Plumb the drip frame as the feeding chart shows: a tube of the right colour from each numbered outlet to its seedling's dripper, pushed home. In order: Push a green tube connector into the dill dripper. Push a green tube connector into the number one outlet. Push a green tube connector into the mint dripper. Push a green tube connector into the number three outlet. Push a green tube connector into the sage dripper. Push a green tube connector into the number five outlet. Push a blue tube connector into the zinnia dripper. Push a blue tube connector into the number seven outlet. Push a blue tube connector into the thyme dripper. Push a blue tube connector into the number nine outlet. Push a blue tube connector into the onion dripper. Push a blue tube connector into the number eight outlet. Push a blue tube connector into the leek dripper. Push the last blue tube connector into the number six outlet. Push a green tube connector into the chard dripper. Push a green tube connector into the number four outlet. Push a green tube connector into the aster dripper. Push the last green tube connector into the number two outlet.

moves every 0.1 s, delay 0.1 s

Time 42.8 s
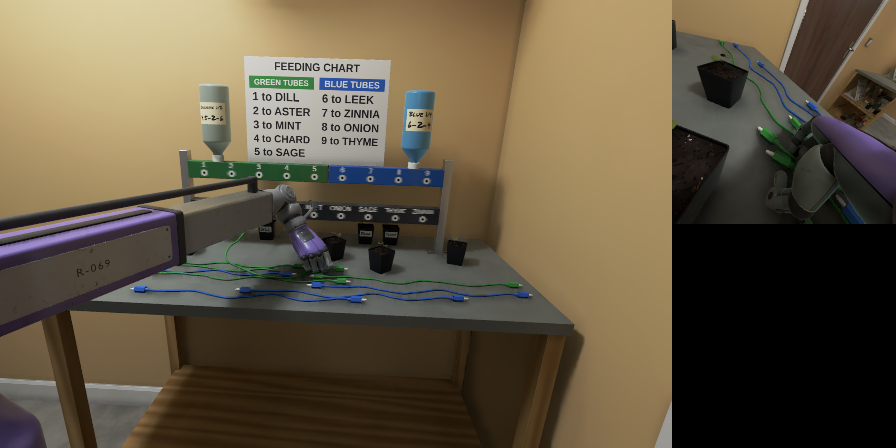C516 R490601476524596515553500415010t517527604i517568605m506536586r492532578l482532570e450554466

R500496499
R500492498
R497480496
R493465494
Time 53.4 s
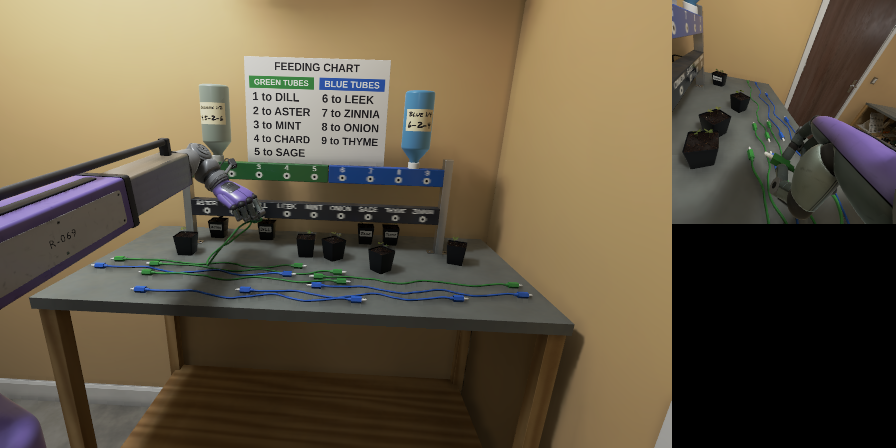C516 R442568481534592518576484437000t518536605i519557603m507532571r492528566l482528563e400530462

R458476518497485496500
R459476519497485496500
R459476521497485496500
R461477522497485496500
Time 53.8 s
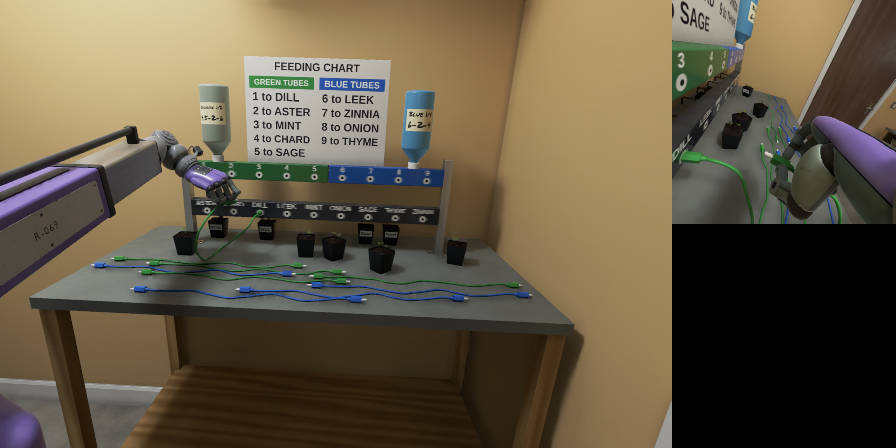C516 R423558488535591521587477456000t518536605i519557603m507532571r492528565l482528563e381524462

R462478524497485496500
R463479527497486496500
R466481530498487496500
R474487529499490497500
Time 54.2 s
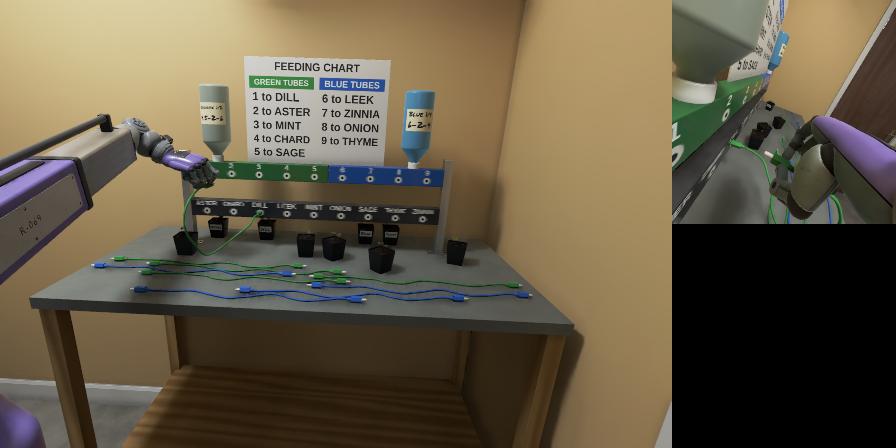C516 R406549499536590523592469477000t518536605i519557603m507532571r492528565l482528563e366518466

R481492527500493498500
R490496520500496500500
R495498513
R498499506
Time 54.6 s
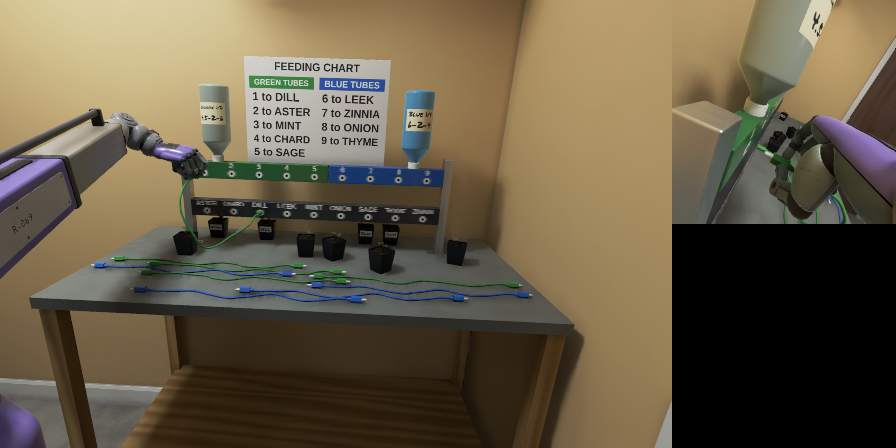C516 R397545510536590526593466487000t519536605i519557603m507532571r492528565l482528563e358515473

R500500501
hold
hold
R501498499500499500500
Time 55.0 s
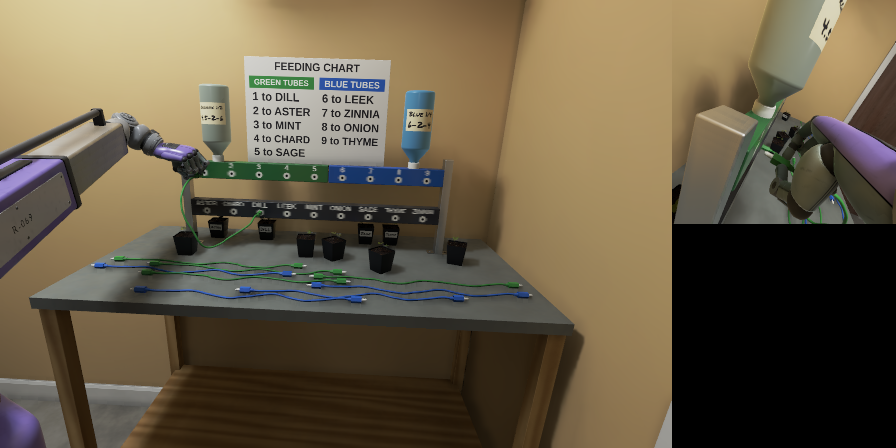C516 R396545512536590526593466488000t519536605i519557603m507532571r492528565l482528563e357516475

R501498501499497500500
R502498502497494500500
R502497503496492500500
R502497503496493500500
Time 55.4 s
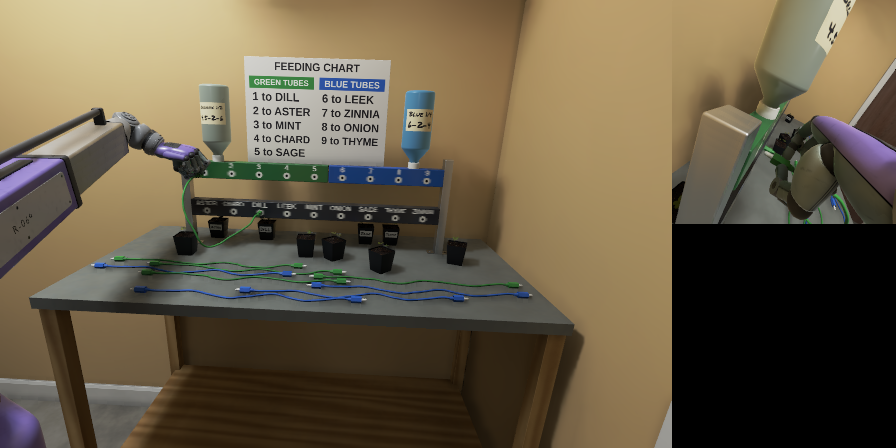C516 R396545513534590526594466495000t519536605i519557603m507532571r492528565l482528563e358515474

R502498503498496500500
R502499503
R501499502
R501499502
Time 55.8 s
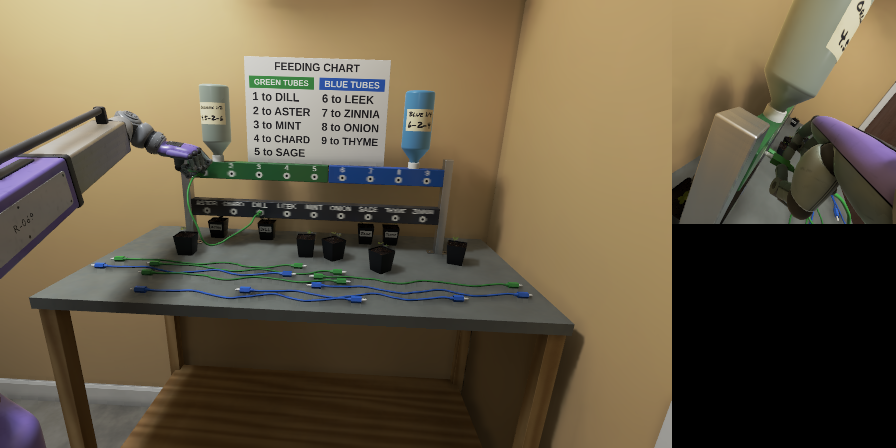C516 R397545515533591525594466500000t519536605i519557603m507532571r492528565l482528563e359514474

R501499503
R501499503
hold
hold
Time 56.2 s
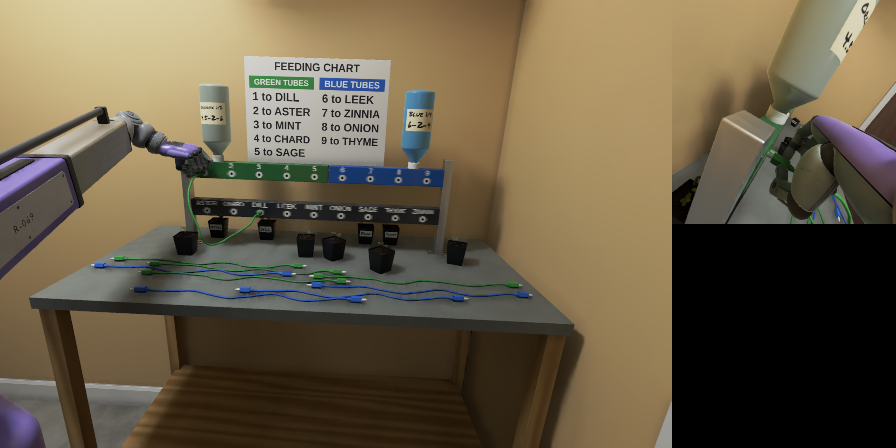C516 R397545516533591525594466500000t518536605i519557603m507532571r492528565l482528563e359514476

hold
hold
R500499501
R499499502
R498499503
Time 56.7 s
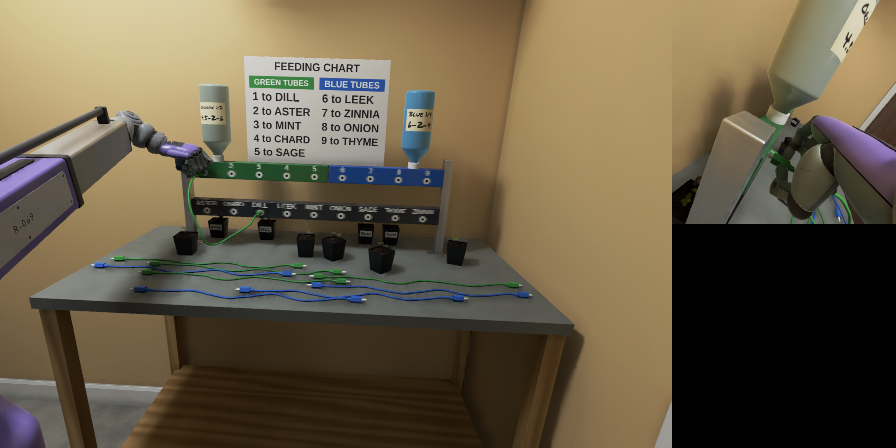C516 R397545517533591525594466500000t518536605i519557603m507532571r492528565l482528563e359515476

R498500504
R499500505500499500500
R499500507
R499501508
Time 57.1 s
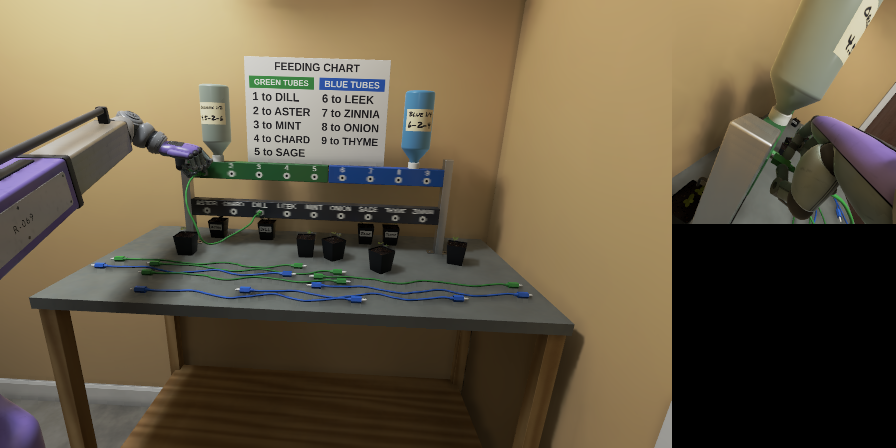C516 R396545518533591525594466500000t517536605i519557603m507532571r492528565l482528563e358515478

R499501509
R499502508
R499501505
hold
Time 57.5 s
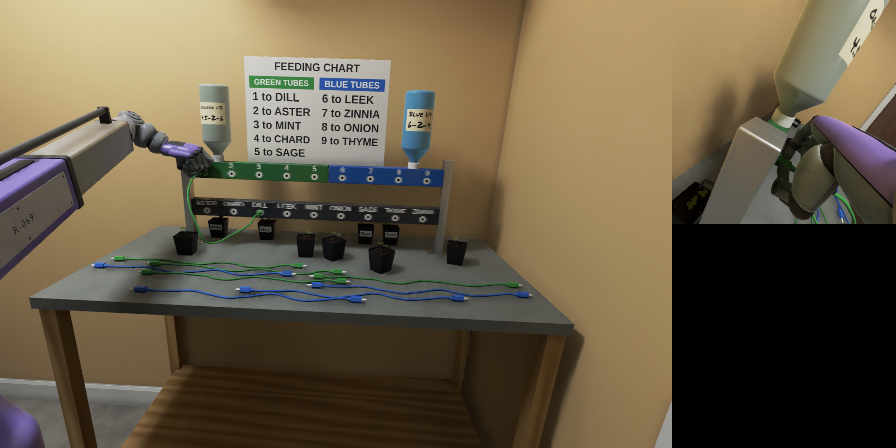C516 R397545519533591525594466500000t517537605i519557603m507532571r492528565l482528563e358515479

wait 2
R500500501t502511493i502489493r500500499l501500501
R500499498500500500500t501500500i500500499r500500501l499500500
R500498498t500499500i500501500r499500500l501500500
Ri498501500r499500500l501500500
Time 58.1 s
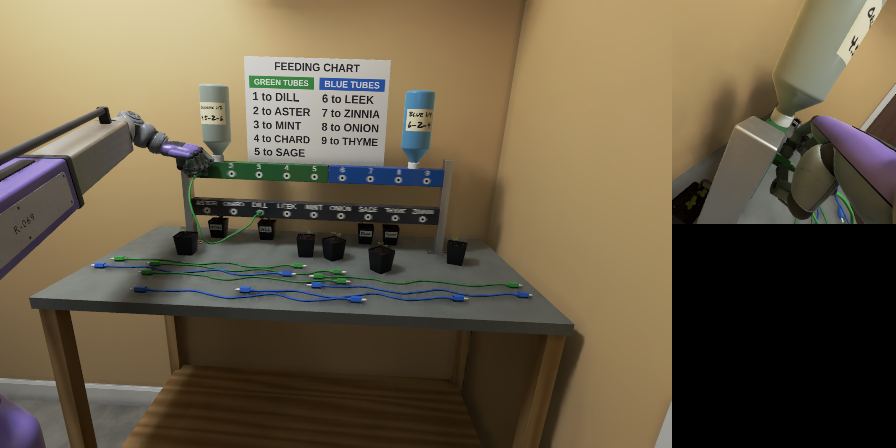C516 R397545519533591526594466500000t518536605i520559604m507532571r492528566l481528563e359515478

R500496498t499499499r500500499l501500500
R499494497t499498500i499500500
R498491496t499495501i499504501m500500501r500500501
R497490496t500492499i499508501m500501503r500502505l500502504
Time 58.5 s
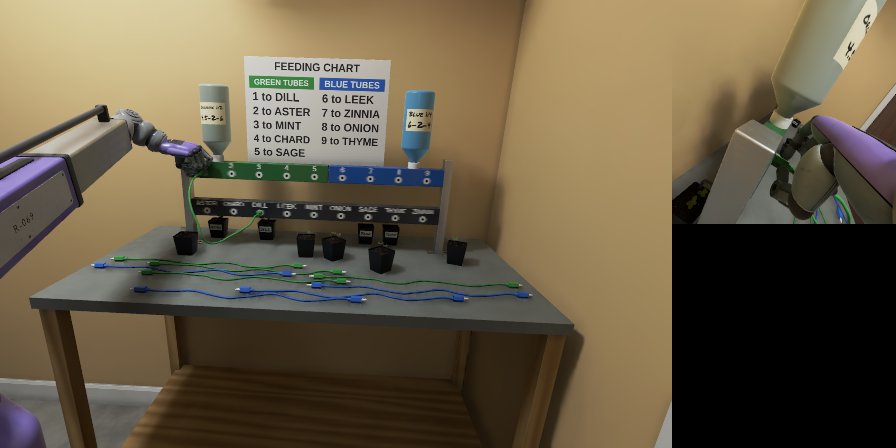C516 R396543518533591526594466500000t517534605i519559604m507532571r492528566l481528563e358513478

R498492496t501494499m500502510r500501506l501502504
Rt501497499m500502508r500500506
Rm499503509r500500505l501503504
Rm499503507r499501503l501502504
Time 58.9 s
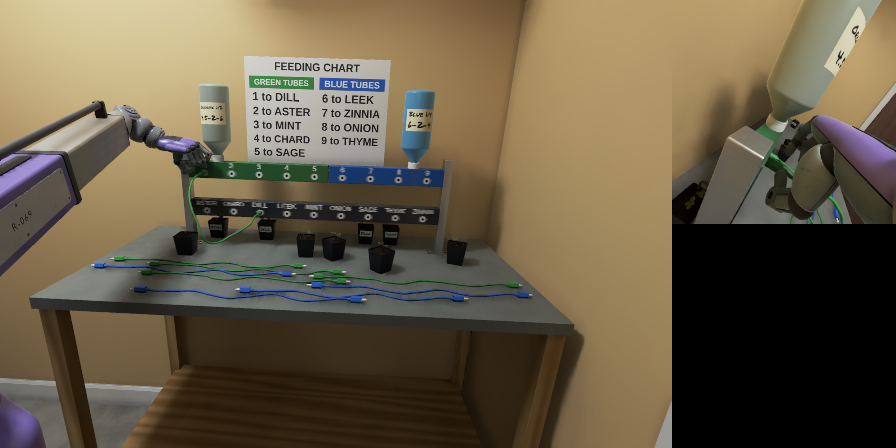C516 R395541518533591525594466500008t517528604i518567605m507534580r492529572l481530567e358511477

R501498498r499501503l501502504
R500493491500499500500r499501502l501501502
R502487482500497500500m500501502r500501502
R510484472501493501500
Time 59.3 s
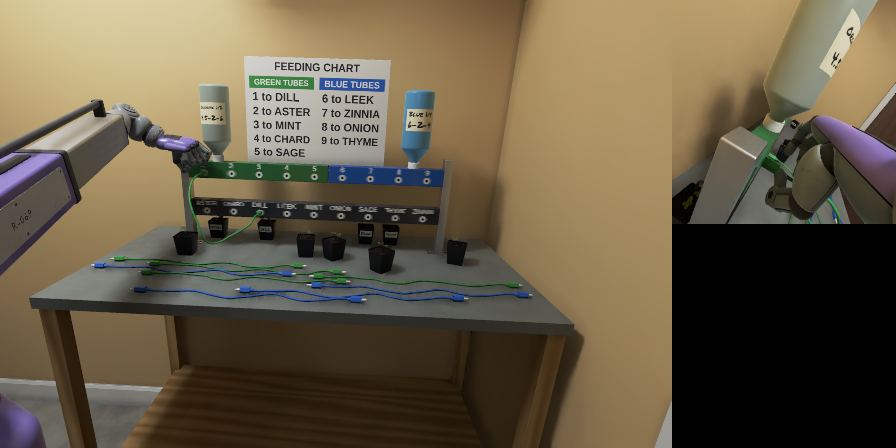C516 R395538514533591526594466502009t518528604i518568605m506536586r491530577l481532570e358509473

R522486467501489502500r500501501
R534491467501486504500
R542498469500484506500
R547504472500482506500
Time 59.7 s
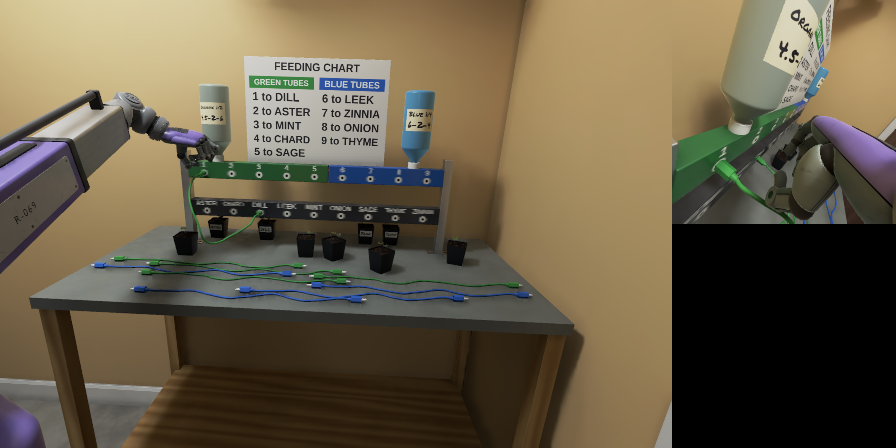C516 R408535502522592532594471520009t518528604i518568605m506536587r492531578l482532570e375505453

R548508474500481506500
R548512476500482506500
R547516478500482506500
R547520479499482506500
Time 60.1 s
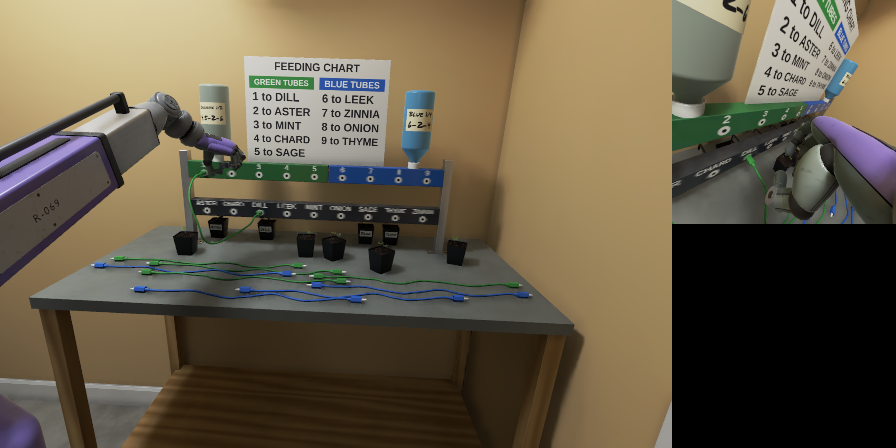C516 R426540494506594535588478542009t518528604i518568605m506536587r492531578l482532570e394507440

R546522479499482505500
R545525479499482505500
R545528479498482505500
R544529480498482505500
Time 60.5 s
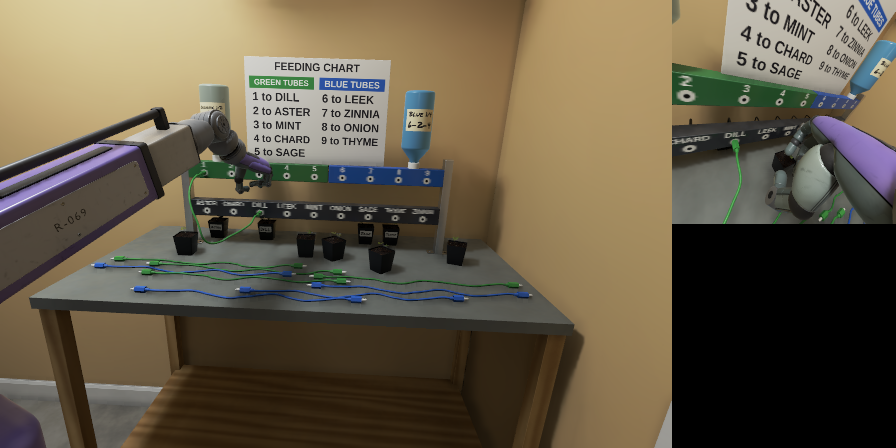C516 R444550486490594532574486565009t518528604i518568605m506536587r492531578l482532570e420514427

R544530480497482504500
R544529480497482504500
R545530481497482504500
R545530481496482504500
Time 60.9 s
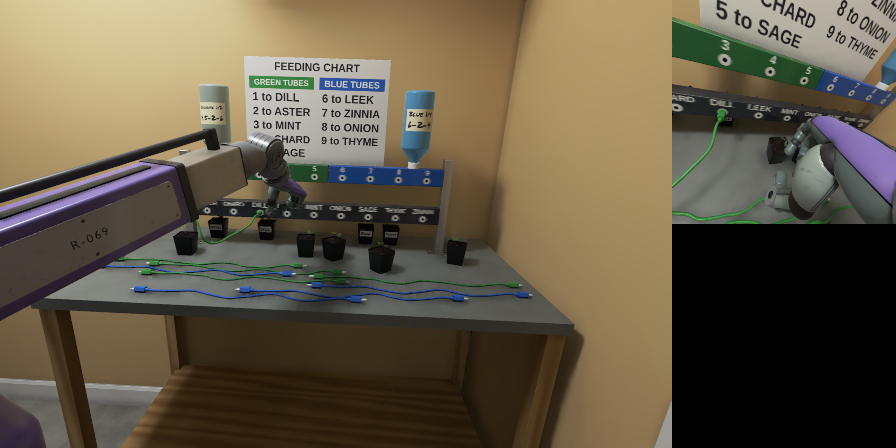C516 R463563478476594523555493583009t518528604i518568605m506536587r492531578l482532570e446523421

R544529481496482503500
R544529481496483502500
R542529482496483502500
R537526484495485502500
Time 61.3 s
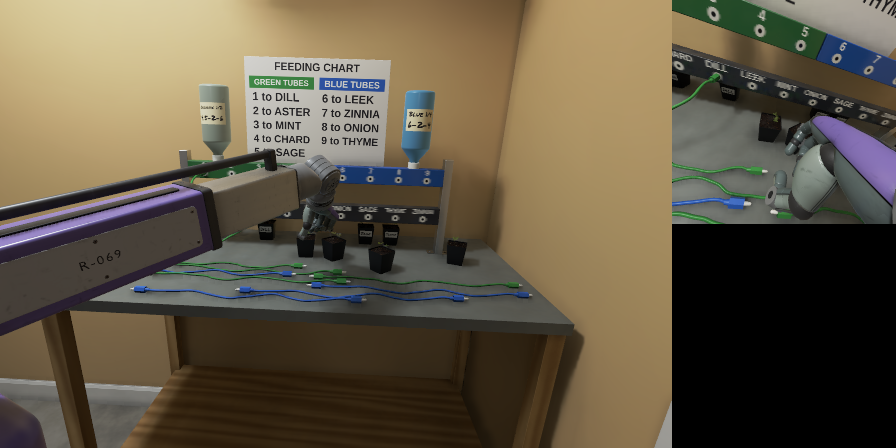C516 R482576471468594511532500595009t518528604i518568605m506536587r492531578l482532570e473532419

R531523486496488502500
R521518489497492501500
R513513492497496500500
R506507495498498500500
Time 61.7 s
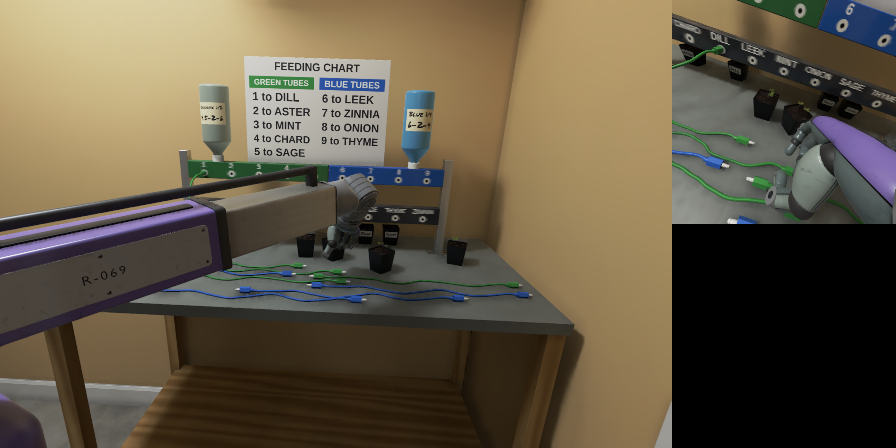C516 R493586466465594501516505598009t518528604i518568605m506536587r492531578l482532570e491539420

R502502497
hold
hold
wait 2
R499499500
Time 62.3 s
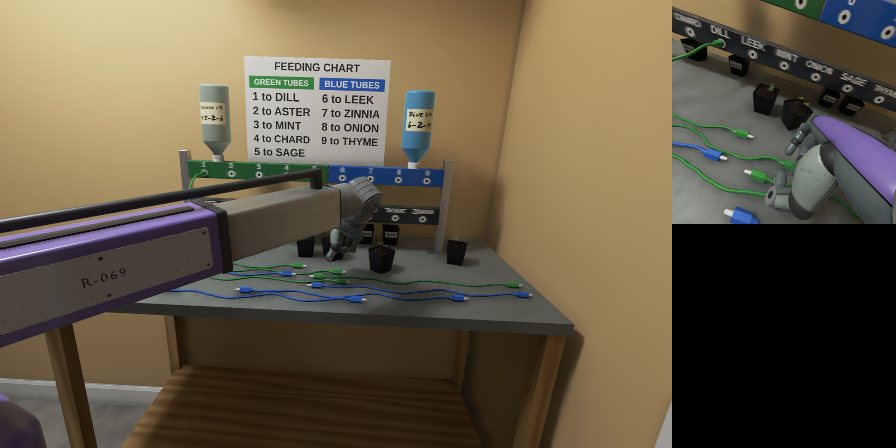C516 R494587465465594499515507599009t518528604i518568605m506536587r492531578l482532570e493541420

hold
hold
hold
R497506499498500500500
R493514499496500500500
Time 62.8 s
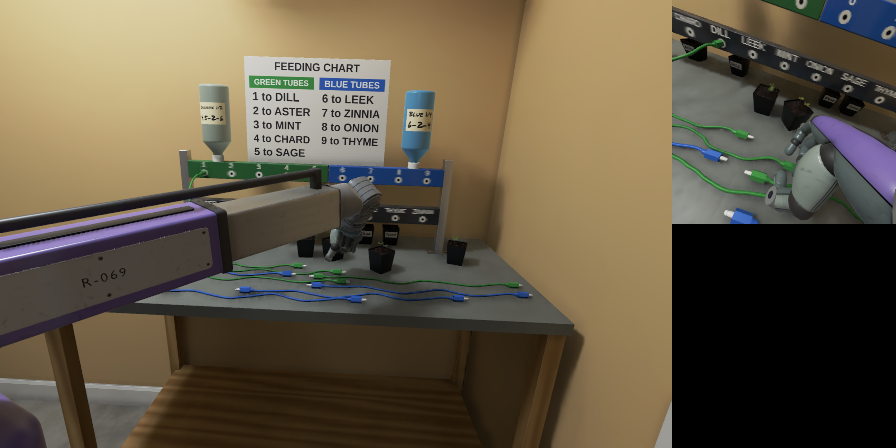C516 R494587465465594499515507599009t518528604i518568605m506536587r492531578l482532570e493541420

R488523498495500500500
R486528497496500500500
R489524498497500501500
R494515499
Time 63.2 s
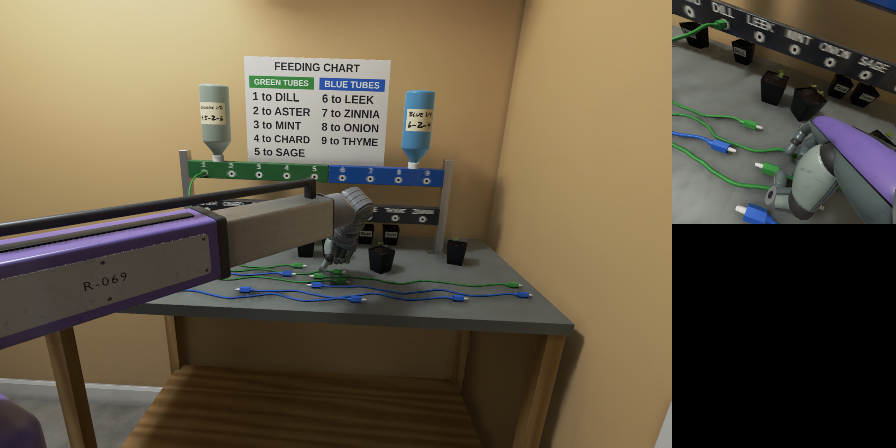C516 R490596464465593493515513598009t518528604i518568605m506536587r492531578l482532570e489547422

R497508499
R498504498
hold
R500500499
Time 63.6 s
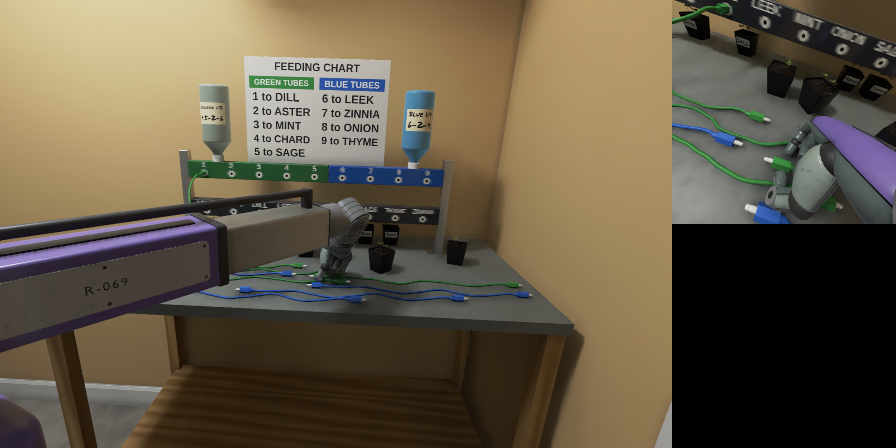C516 R488601464464593492515514598009t518528604i518568605m506537587r492531578l482532570e488551422

hold
hold
Rt500502499i500499500
Rt500505500i500495500
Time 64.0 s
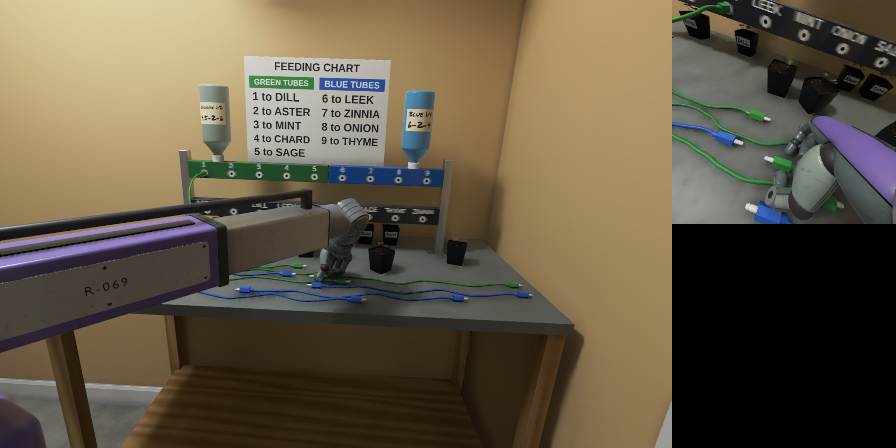C516 R488602464464593492515514598009t518528604i518568605m506536587r492531578l482532570e488552422

R500500499
Rt500504500i500495499
Ri501495499
Ri501495499
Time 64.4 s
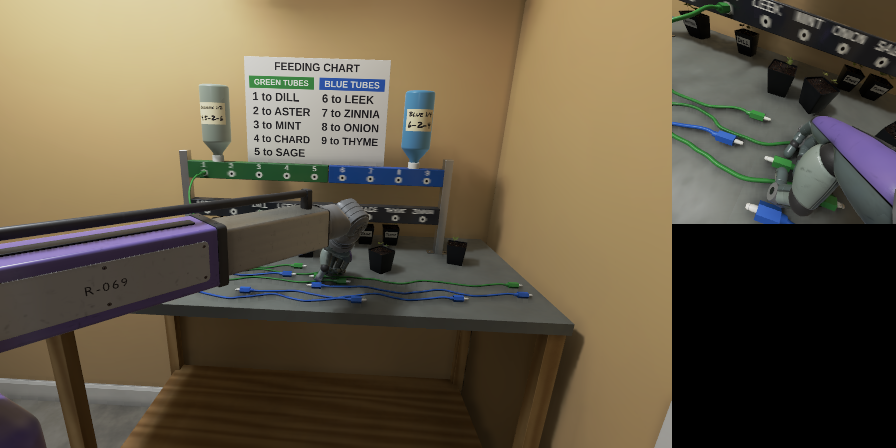C516 R488602464464593492515514598002t518533604i518562605m506536587r492531578l482532570e488552422

Rt500502500i501495499
Rt500499500i500499500
Rt501508496i502492495m500499498r500500498l501500498
Rt502517490i503485489m500498496r500499496l502499497
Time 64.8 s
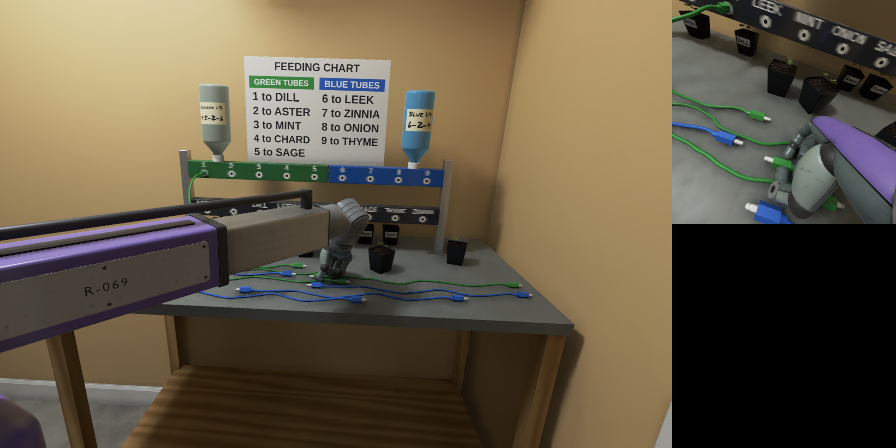C516 R488602464464593492515514598000t518533605i519559604m506537587r492531578l482532570e488552422

Ri503485489r500499496l502499496
Rt502518489i503485490m500498496r500499496l502499496
Rt502519488i503485490m501498496r500499496l502499496
Rt501520487i503484490m501498496r500499496l501499496
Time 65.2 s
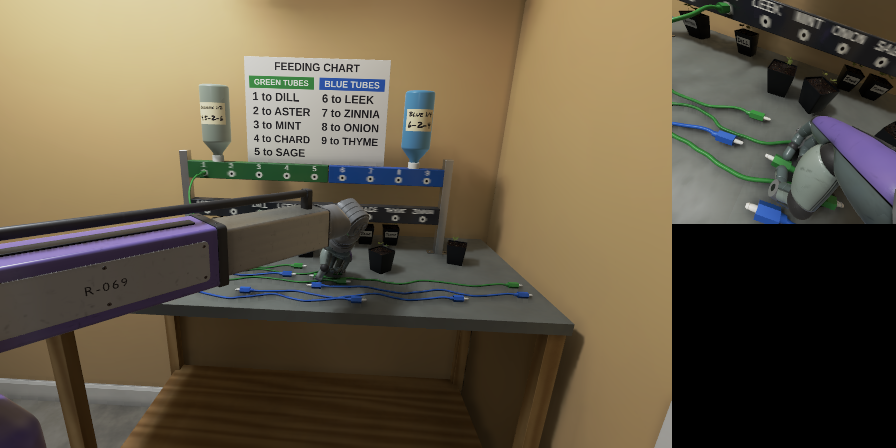C516 R488602464464593492515514598000t519534606i519556602m506534582r492530574l483531566e488552422

Rt502521486i504484489m500499496r500499496l501500497
Rt502521485i504483488m500499496r500499496l501500497
Rt502522484i504482487m500499496r500499496
Rt502523483m500499496r500499496l501499502
